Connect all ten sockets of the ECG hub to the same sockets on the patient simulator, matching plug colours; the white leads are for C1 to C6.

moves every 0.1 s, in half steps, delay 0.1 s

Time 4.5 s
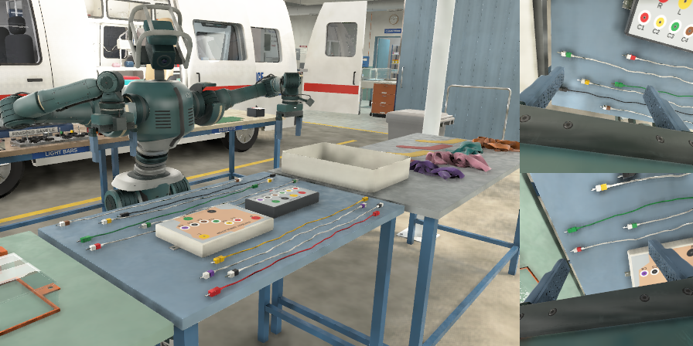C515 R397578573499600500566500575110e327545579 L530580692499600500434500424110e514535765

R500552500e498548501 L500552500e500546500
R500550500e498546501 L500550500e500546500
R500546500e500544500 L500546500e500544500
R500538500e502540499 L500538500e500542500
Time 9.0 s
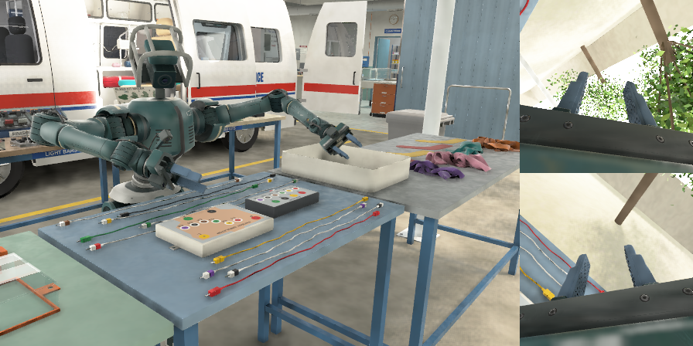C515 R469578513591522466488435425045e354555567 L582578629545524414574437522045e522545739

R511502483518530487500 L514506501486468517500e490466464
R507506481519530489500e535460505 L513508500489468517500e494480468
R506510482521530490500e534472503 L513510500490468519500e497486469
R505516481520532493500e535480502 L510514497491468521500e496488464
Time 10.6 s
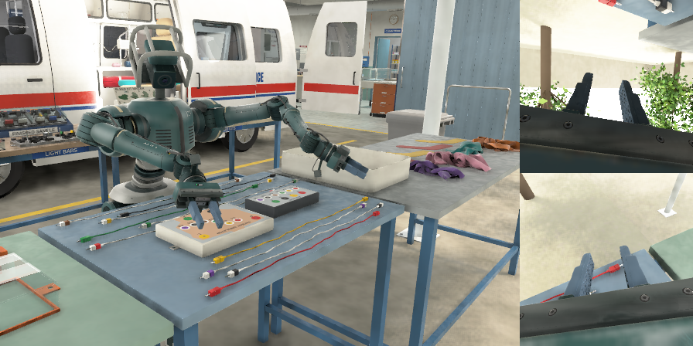C515 R476599495537544418412488454038e388555567 L594599625586545475533489594037e521553706

R502556493516530492500 L495558494490468513500
R500550497514526491500 L493550498491472511500
R501540502510520494500 L492540499494478508500
R501522502506512498500 L494522499497488505500
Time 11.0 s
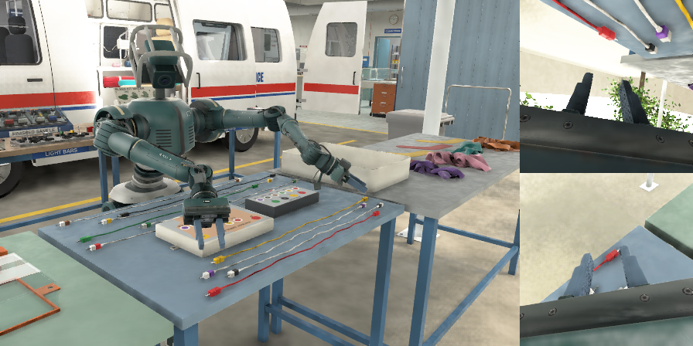C515 R476611494522553418403499474038e399562569 L593611623585553493510498600037e518562694

hold
hold
hold
hold
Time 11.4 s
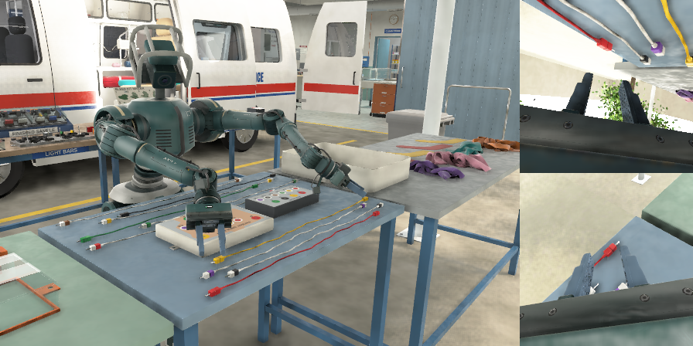C515 R476614494518555418402500479038e402563570 L592614623584555496504500600037e517564691

hold
R499514493500494500500 L506514498499506498500
R500532484500488500500 L513532494499510498500
R502548475498484501500 L521548490500512500500
R506552469500484500500 L525552487502514499500
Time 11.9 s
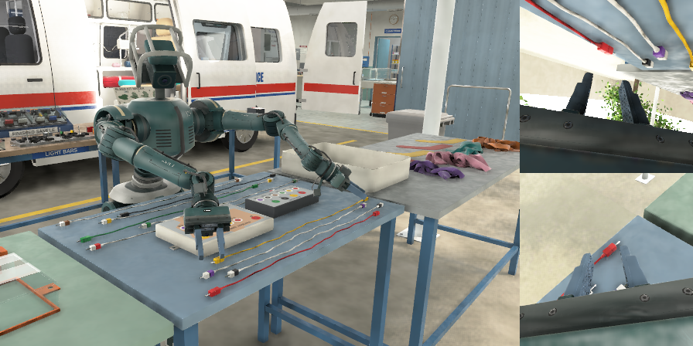C515 R476618492521555419403500475038e401565569 L594618623584554493508500600037e517566692

R510544465500488500500 L531544490500510500500
R513528466 L535530492
R512518474 L530516496
R507512481 L520510496
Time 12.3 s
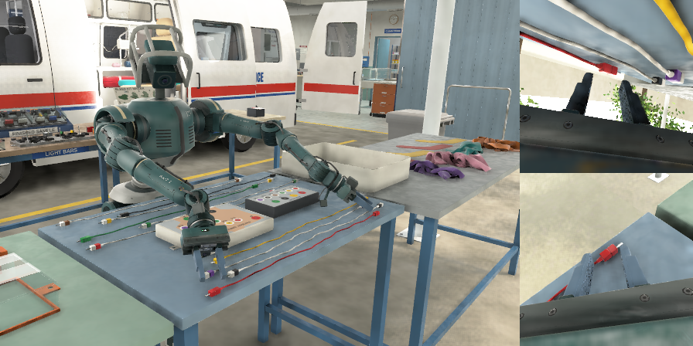C515 R478627485528554421406500467038e406574571 L601627621583554488515500599037e514575687

L510504499
R500500497
hold
hold
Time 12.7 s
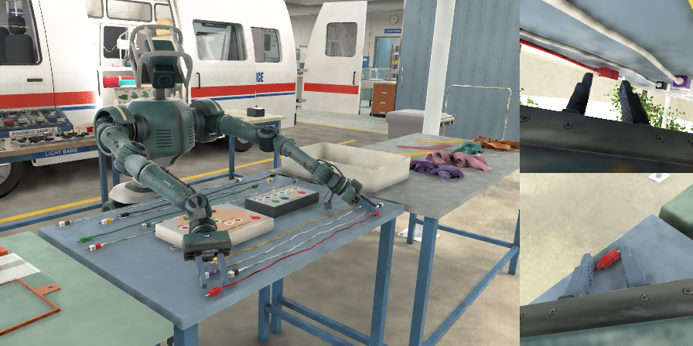C515 R479628482528554421406500467038e410577574 L603628620583554487515501599037e511579683

R500502500
R500506500 L500504500
R500510500 L500510500
R500510500 L499514498
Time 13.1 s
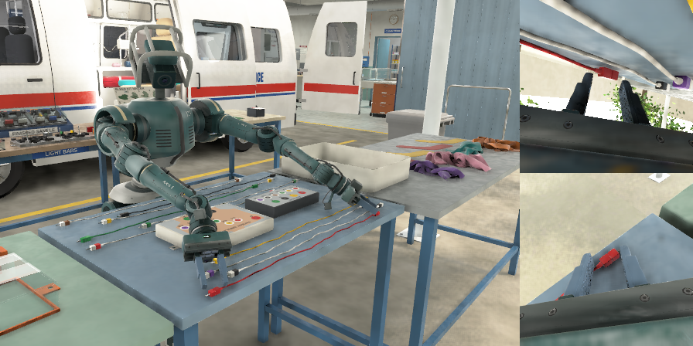C515 R479629482528554421406500467038e410578574 L603629620583554487515501599037e511579683

R500510500 L500512500
R500510500 L500512500
R500512500 L500512500
R500514500 L500514500
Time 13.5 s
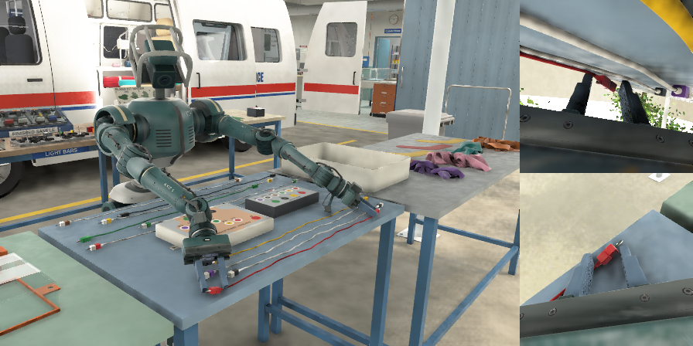C515 R479631482528554421406500467038e411579575 L603631620583554487515501599037e510581682

R500498500 L500500500
hold
hold
hold
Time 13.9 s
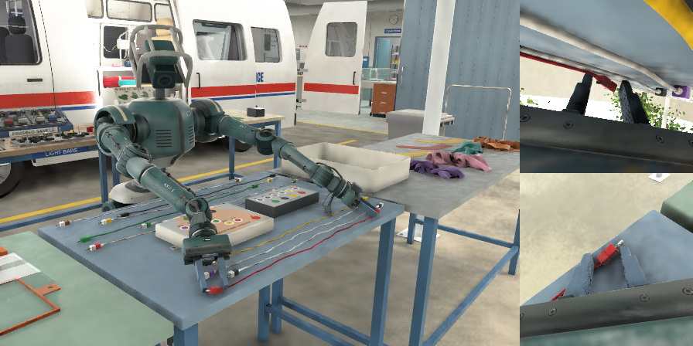C515 R479631482528554421406500467038e411579575 L603631620583554487515501599037e510582682

hold
hold
hold
R500504497 L503504500503500500500
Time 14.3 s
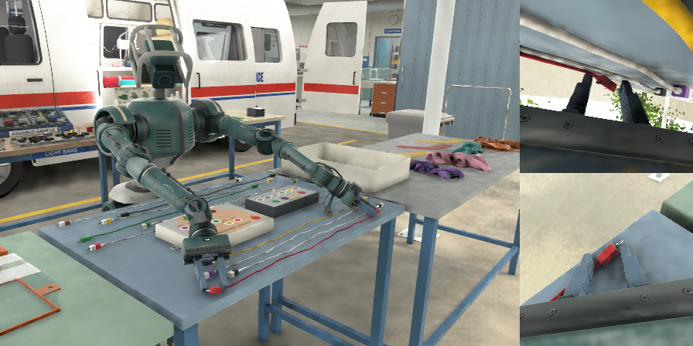C515 R479631482528554421406500467038e411579575 L603631620583554487515501599037e510582682

R501508494502500499500 L507508502
hold
hold
Le492508491
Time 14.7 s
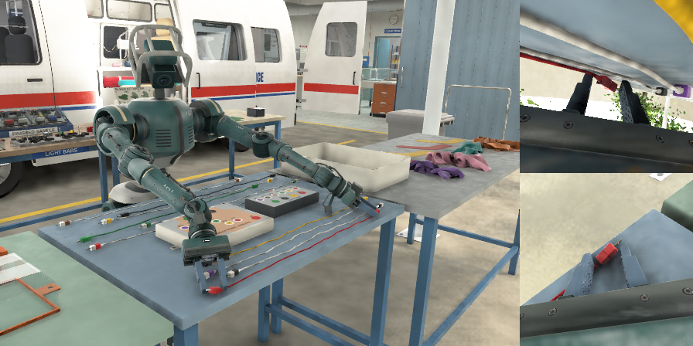C515 R479631482528554421406501467038e412581576 L604631620583554487515500599037e506584678

R499506498501500502495 L503508503501498502495
hold
R499504498
hold
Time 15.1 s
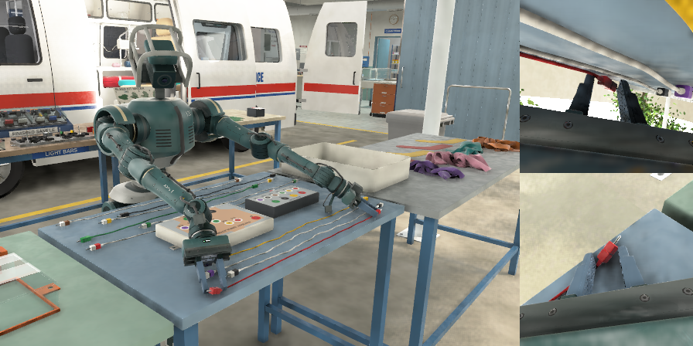C515 R479631482528555421406501466033e412581576 L604631620583554487515500599033e505585677

R499504498500500500494 L501506504503500500494
R498504501
R496504501500502503493 L502506506501498502493
R497504503 L499506506e511496509
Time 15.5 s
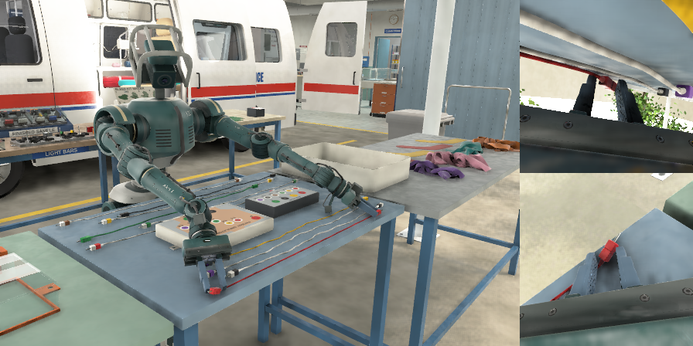C515 R479631482529554421406501466023e412580575 L604631619583554487515500599023e505585677

R497504503500502503493 L498506504503498500493e512492514
R497504505 L495506504e514492514
R493506501 Le512494514
R493506498501500502500
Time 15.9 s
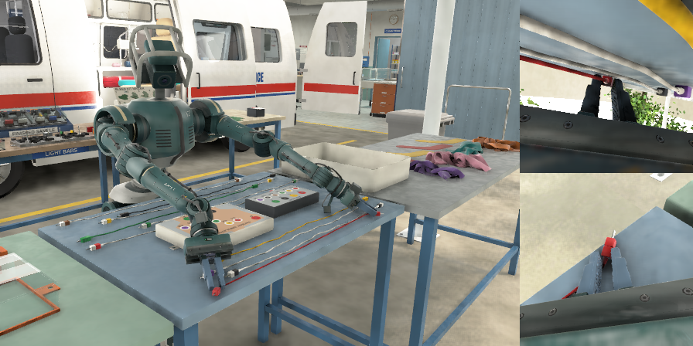C515 R480631484528554421406500466015e411579575 L603631619583554488515500599016e507583679

hold
R495506497
R495506497501502502493 L501506504501500502492
R495506497501502502493 L501506504501500502492
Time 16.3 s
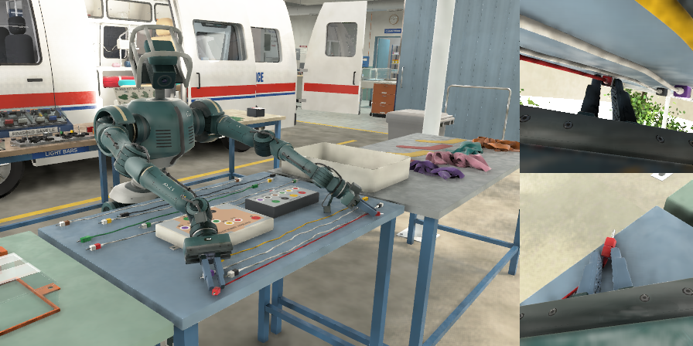C515 R480631484529554421406501466015e410579574 L603631619583554488515500599015e508583680

R493508495500502503494 L502506506501498502493
L505506506501498502494
L506506508503498500494
R489510493
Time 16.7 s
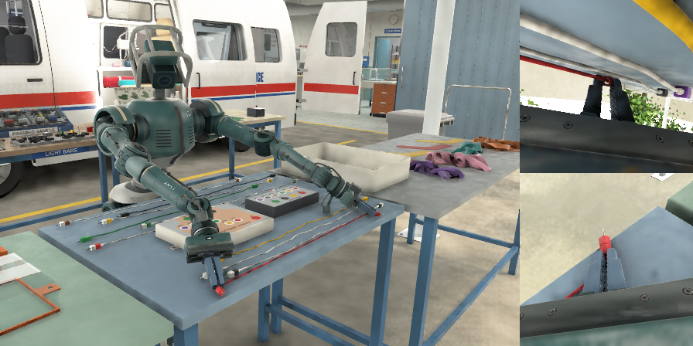C515 R480631484529554421406501466005e410579574 L602631619583555487515500599012e508583679

hold
R489510493501502502490 L506506508500500500500
hold
hold
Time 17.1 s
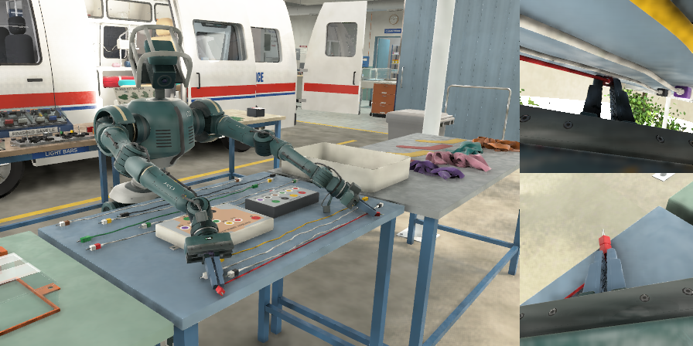C515 R480631485530554421406502465004e410579574 L602631619583554487515500599012e508583680

hold
hold
R487508500501504504500
R485504510
R484504516
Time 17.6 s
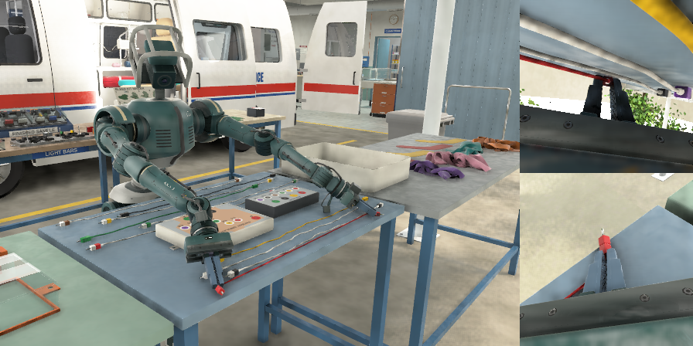C515 R480631485529554421406501466004e409578574 L602631619583554487515500599012e509582680

R486504514501502502522
R491502508
hold
hold
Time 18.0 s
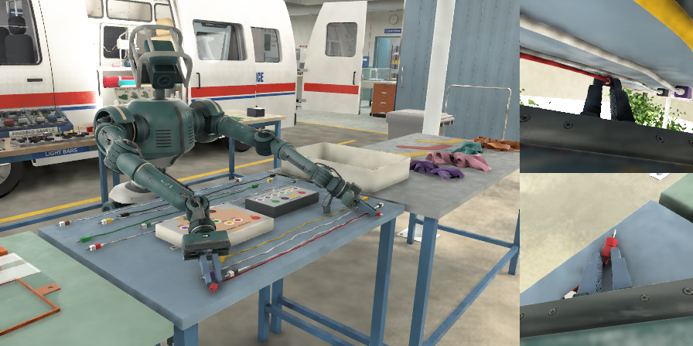C515 R478631488528555421406501467018e404575571 L603631619583554487515500599012e509582680

hold
hold
hold
hold
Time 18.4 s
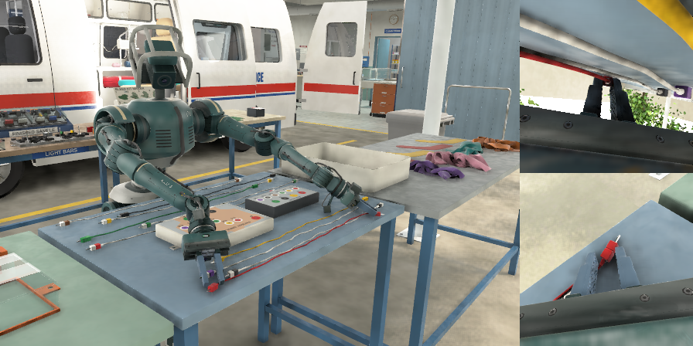C515 R478631488528555421406501467026e404575571 L603631619583554487515500599012e509582680

R501500494500508500506
R500500487498518501500
R501504486498520501500
R503506487500518500500
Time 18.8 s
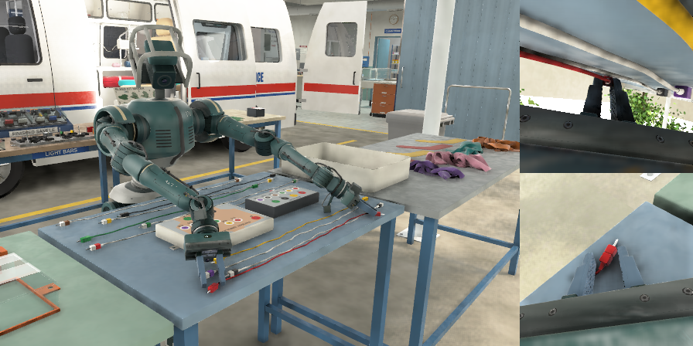C515 R478631486521554419403500475032e408577573 L603631619583554487515500599012e509582680

R499506493500512500500
hold
hold
hold
R502500499500500500494
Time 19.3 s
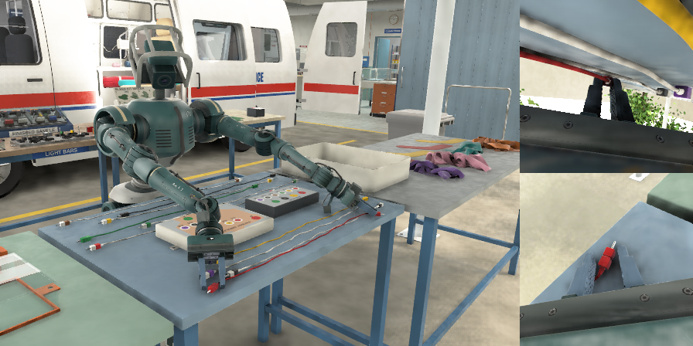C515 R477632485515554417402500482032e415580577 L603631619583554487515500599012e509582680

hold
hold
hold
R501502502501500502495
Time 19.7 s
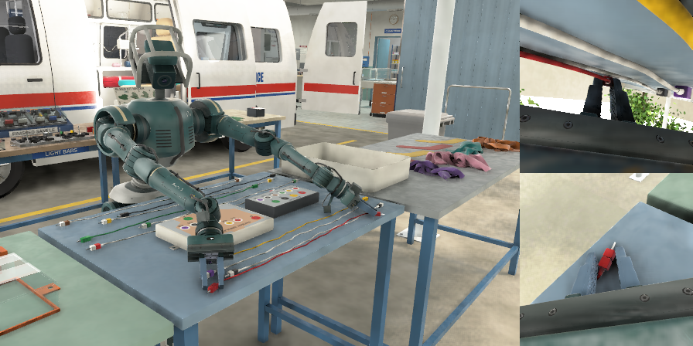C515 R477631485515554417402500482026e415581578 L603631619583554487515500599012e509582680

R503502503
R501500502500500500497
R501500502500500500490
R500500500500500500496
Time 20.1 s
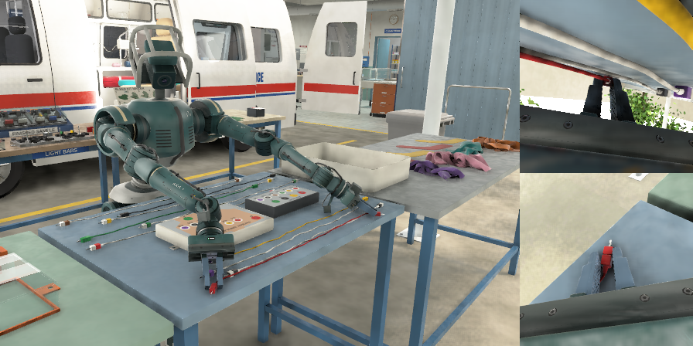C515 R478632485515555418402500482018e415580578 L603631619583554487515500599012e509582680

hold
hold
R500500500498500501493
R500500500498500501493
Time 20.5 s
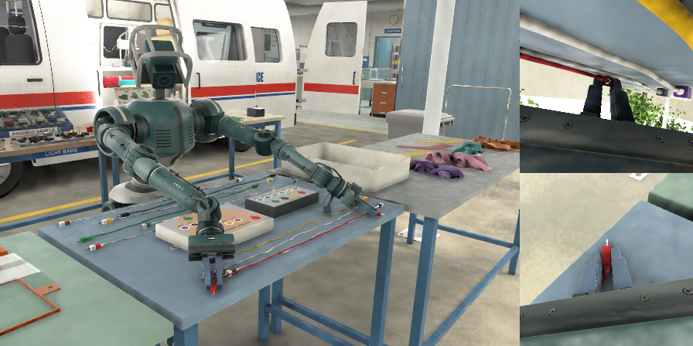C515 R478632485515555418402500482015e415580577 L603631619583554487515500599012e509582680

R499500498500500500494
R497502497500500500494
R499502498500500500494
hold
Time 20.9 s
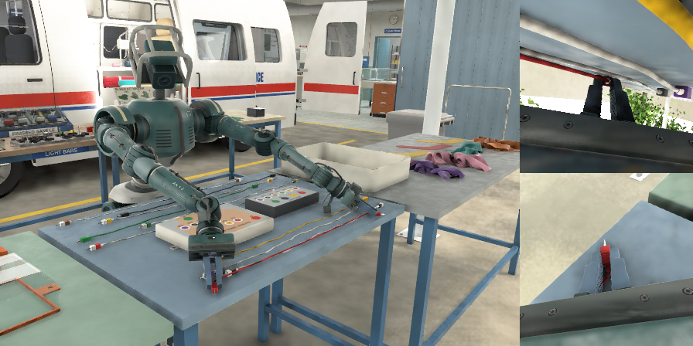C515 R478631486515555418402500481012e415580577 L603631619583554487515500599012e509582680

hold
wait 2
R499500498500500500510
R499500498500500500508
hold
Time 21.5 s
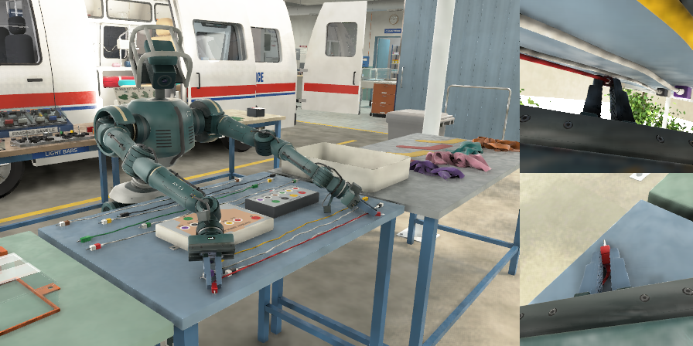C515 R478632486516555418402500481015e414580577 L603631619583554487515500599012e509582680

hold
R504504502
R507506502
R507506502
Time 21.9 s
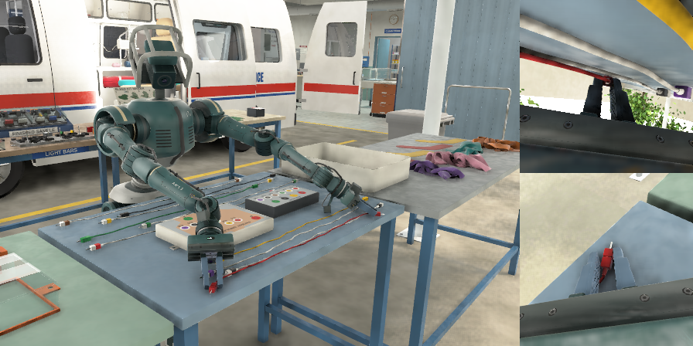C515 R478632485515555418402500482020e414580577 L603631619583554487515500599012e509582680

R507506502
hold
hold
hold
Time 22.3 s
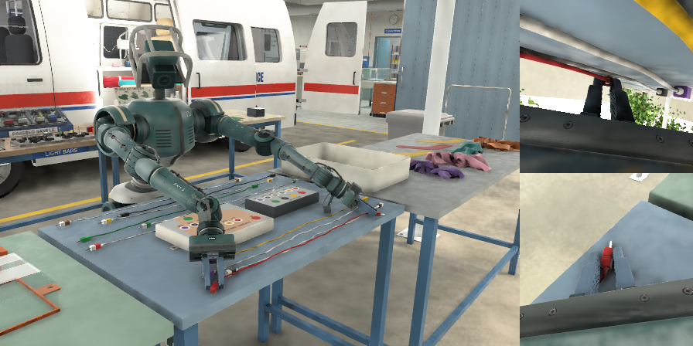C515 R478632485515554417402500482019e416581578 L603631620583554487515500599012e509582680

R503506503501500502490
R503506503501500502490
R504506502500500500490
R500506500500500500494
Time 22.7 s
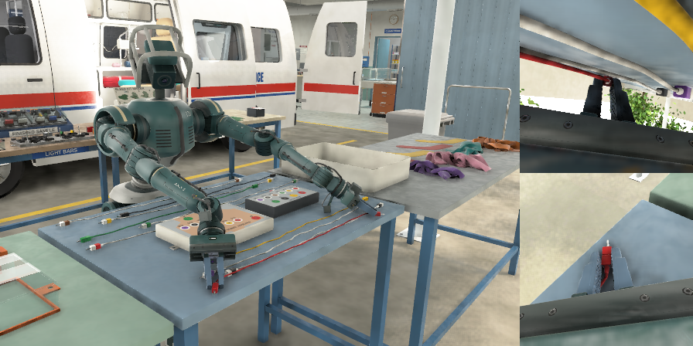C515 R479632486515554417402500482013e416581579 L603631620583554487515500599012e509582680

R500506500501500502494
R500506500501500502494
hold
hold
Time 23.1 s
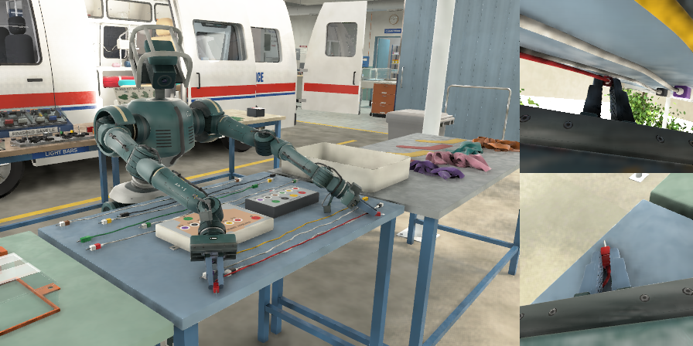C515 R479632486515554417402500482012e417581579 L603631620583554487515500599012e509582680

R501492504503502497500 L498494504498496504500
R505476509508508494500 L497478505494492505500
R508448516511514488500 L493450504488486507500
R513432528514518486500 L490432506482480513500
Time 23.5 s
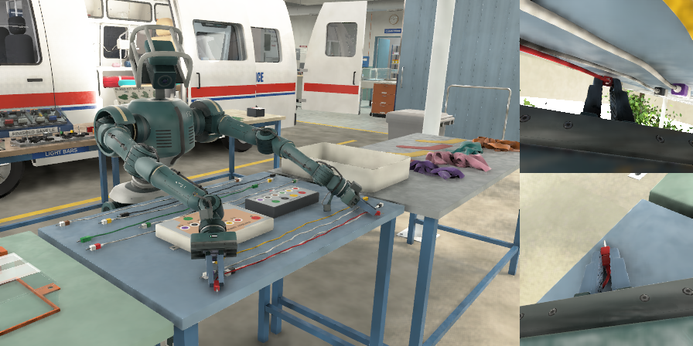C515 R479629486514556418401502485012e416579578 L603629620582556489512502599012e511580682

R513430534517520483500 L485430507479478515500
R515438540517522480500 L484438508479476515500
R516446541519524479500 L482448507477474516500
R516452544519524479500e514460507 L481452505476474515500
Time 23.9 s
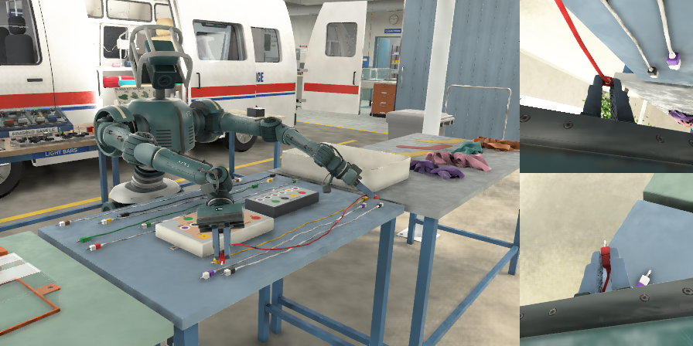C515 R482615494510563423401516501012e415569576 L600615622578563493495517598012e514569686

R516454544519524479500 L482454507476474515500
R516454544519524479500 L482456507477474516500
R514456545520524480500 L481456505477474516500
R514456545519524482500 L480454504477474516500
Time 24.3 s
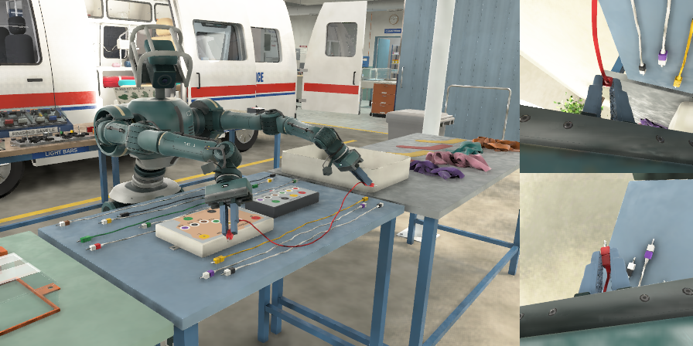C515 R486604503508573432407530522012e417562578 L596604623570571496473532591012e515563687

R517454546517522480500 L481454505477474516500
R519454547519522479500 L481456505476476515500e499468506
R515458550519524479500 L476460509476476515500
R514466554517524480500 L469466516476474515500
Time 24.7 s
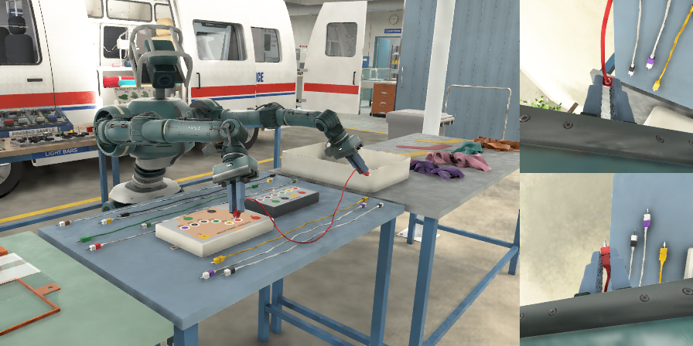C515 R490594513508581441418539543012e420556581 L591594624562579495452543576012e514557688

R513474562517524480500 L460474521477474516500
R511482566519524479500 L454482526477474516500
R511484569519524479500 L451484528476474518500
R511486569520524480500e482484494 L448486528476474518500
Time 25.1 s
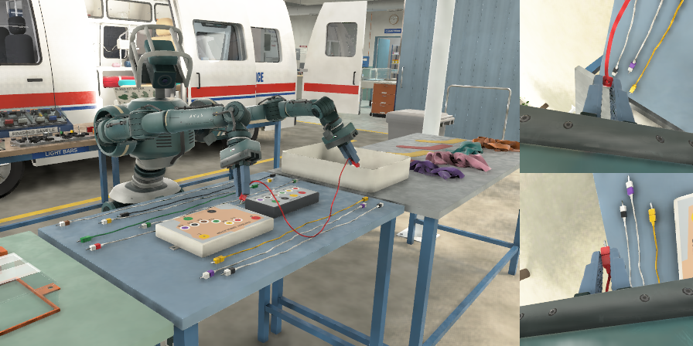C515 R493588527512586451435544562012e418552580 L583588628553584492433548557012e518552698

R511486569520524480500 L448486528477476516500
R509486570519524479500 L448486528477476516500e512490561
R511486572519524479500 L448486528477474516500
R511486569519524479500 L448486528477474516500
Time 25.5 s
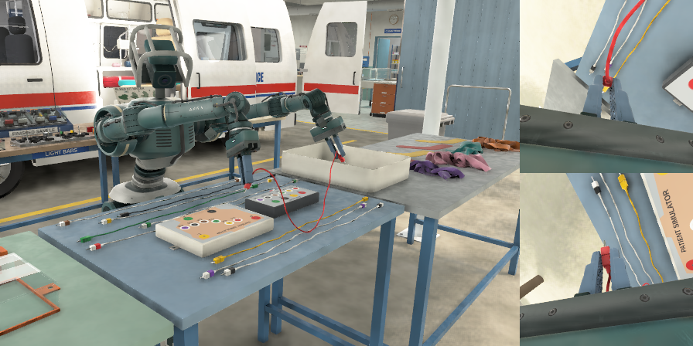C515 R495584542518590461455543579012e414549579 L571584635544589486418546534012e522550712

R510490568519524479500 L449492530476474518500
R507498567520522480500 L449496530474474516500
R503508563520522480500 L451506528477474516500
R500516560519524479500e476510484 L449516527477474516500
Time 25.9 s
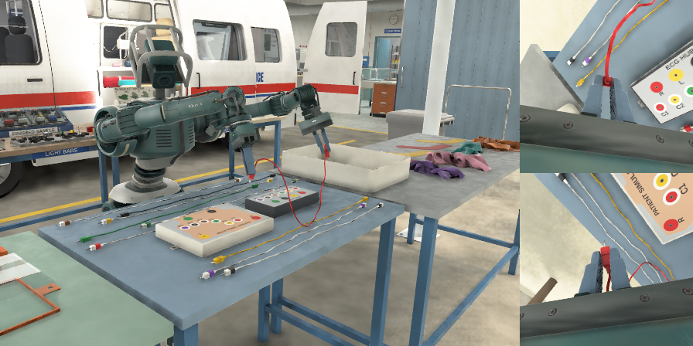C515 R498582557526592470477536590012e411550576 L560582641537590477408539508012e524551725

R499520561519524479500 L451522528477474516500
R498522559519524479500 L452522530477476516500e498518559
R498526554517524480500 L455526527476476518500e495518559
R499534548519524482500 L458532522477476516500e494524555
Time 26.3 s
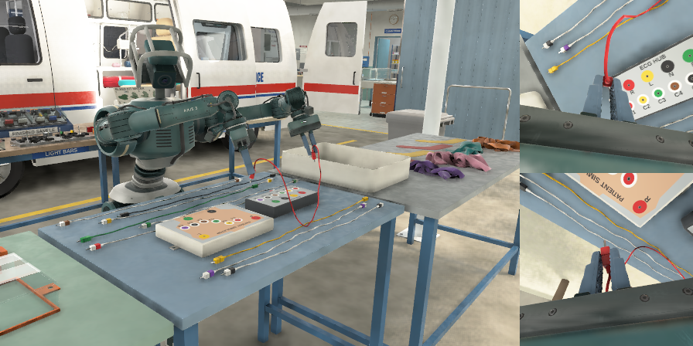C515 R497586571536590478499524597012e405553573 L549586648531590468405527484012e524555738

R504548539519522482500 L472546513479476515500e493524545
R506562523516520482500 L484560506480478514500
R509574511516520482500 L494570499480480514500
R509574505516518484500 L500570497483482511500
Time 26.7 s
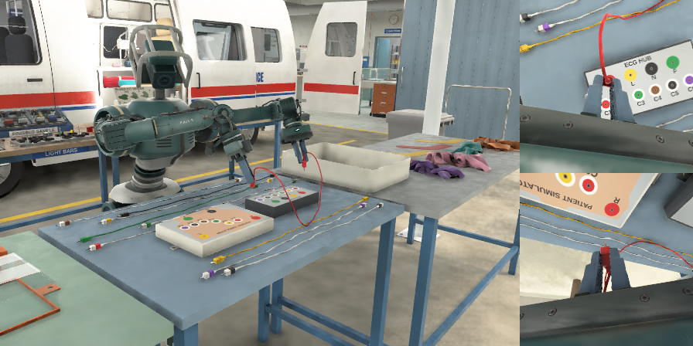C515 R498596579546587482518511598012e402560570 L542596651527587459407511464012e523560748

R507558502509512489500 L502554496488486507500
R506538501505508493500 L502534496491492505500
R503518500 L502518499495496504500
R500506500502500499500 L500506500
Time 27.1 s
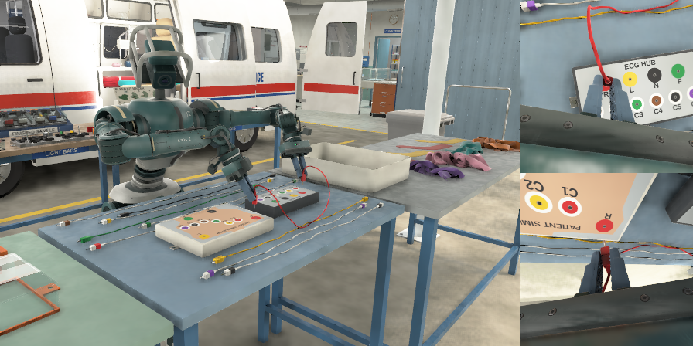C515 R500609580552584484528500596012e400568569 L542608650526584453411501454012e522566751

hold
hold
R503506500 L500504500
R504512499 L499510498
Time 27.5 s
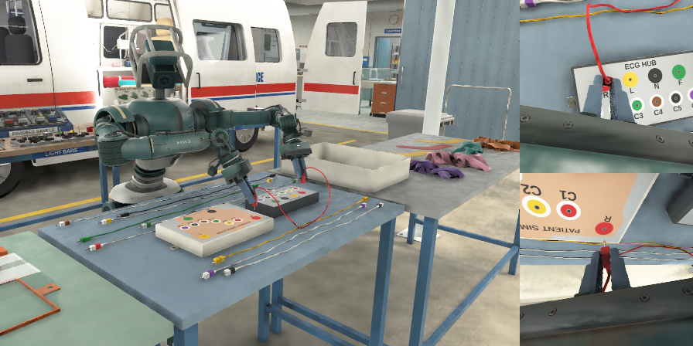C515 R500610580552584485528500596012e399569569 L542608650525584453412500453012e522566751

R504520499 L497516497
R504524499e504506502 L496520498
R503524500e504506502 L497522500
R503520500e500504500 L500522500
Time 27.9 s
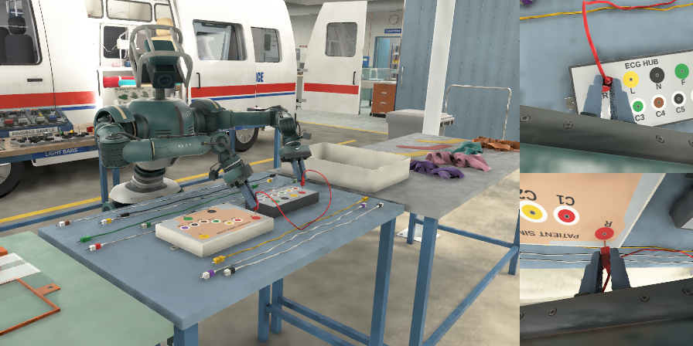C515 R501614580552584485528500596012e400571569 L541611650525584453412500453012e522567751

R500518500 L500518500
R500512500 L500512500
L500510500500500500500
R500504497
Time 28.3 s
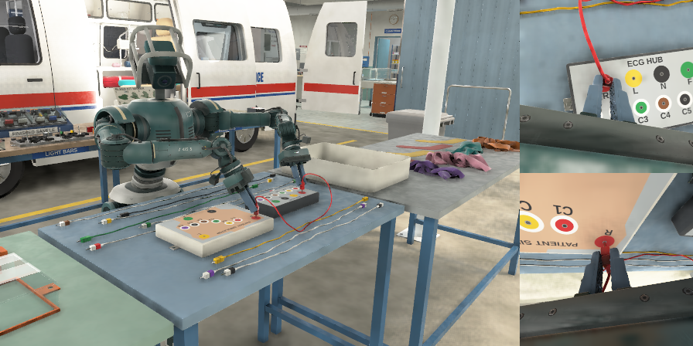C515 R501617580552584485528500596012e400572569 L541615650526584452412500453012e522568751

hold
hold
R500516497 L499516498
R500528497 L499530498
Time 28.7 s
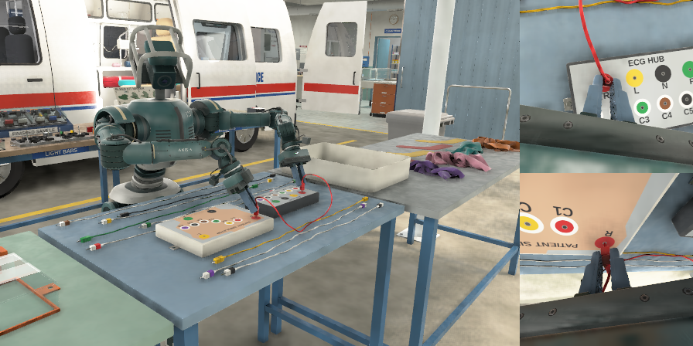C515 R501617580553584485528499596012e400572569 L541615650526584452412500453012e522569751

R500534497 L499536498
R500536497 L499538498
R500532497 L500538497
R500528497 L500530497
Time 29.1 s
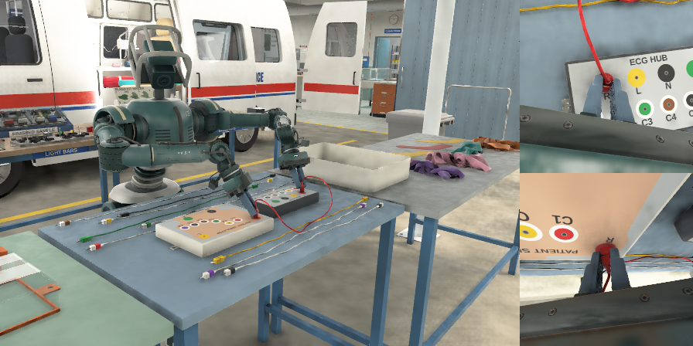C515 R501620580554583484528500596012e400574569 L541618650528582451412501452012e522570752

R500516497 L499516498
R500504497 L499504498e504490492
R500500497 L499500498
hold
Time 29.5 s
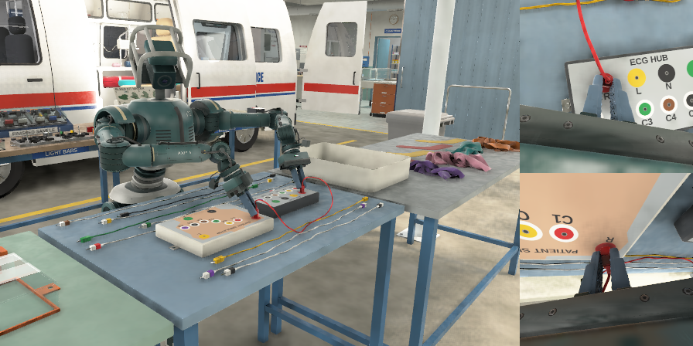C515 R501620580553584485528500596012e400573569 L542618650526584452412500453012e522569752

hold
R500500497500502500510 L499500498501500502510
hold
hold
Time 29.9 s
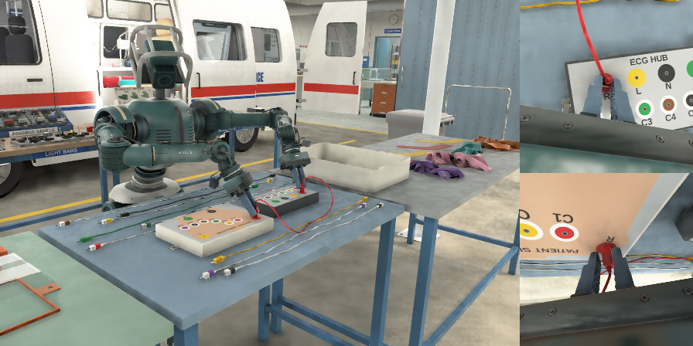C515 R501620580552584485529500596022e400573569 L541618650525584452412500453017e522569751

hold
R497494503 L500494503
R491486502 L496484508
R483472504500498503500 L493472516502502499500
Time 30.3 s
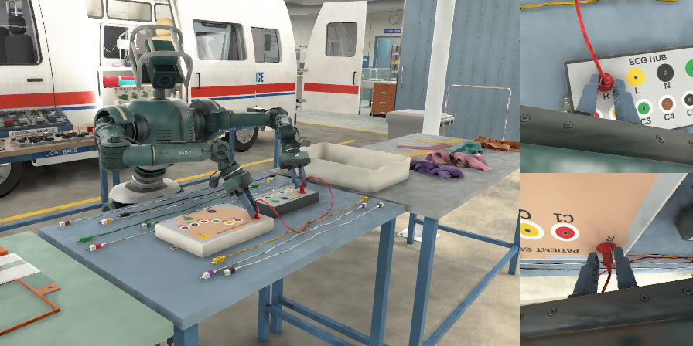C515 R500619580552584485529500596022e400573569 L541617650525584452412500453022e522568751

R475458505 L491458523504502499500
R472450500497494505500 L495452525509506498500
R474452491495486512500 L505454522516512497500
R480456483493482519500 L514458517522516495500
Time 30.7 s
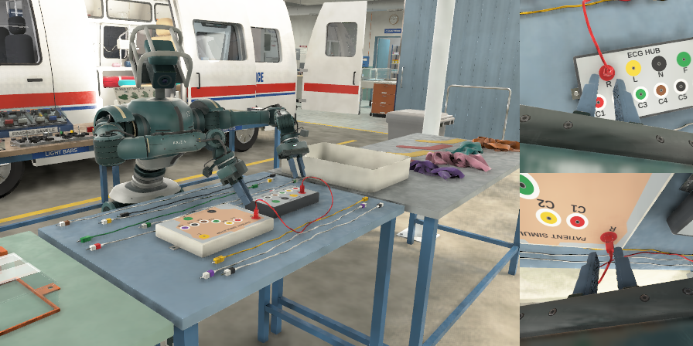C515 R495609580550585485525502597022e396569568 L540608655525586456410504456022e521566754

R485460476491480521500 L520462512526520494500
R485460476490478522500 L522464510529522494500
R484460474491478523500 L523466512530522493500
R485464473491478523500 L526468512530522493500
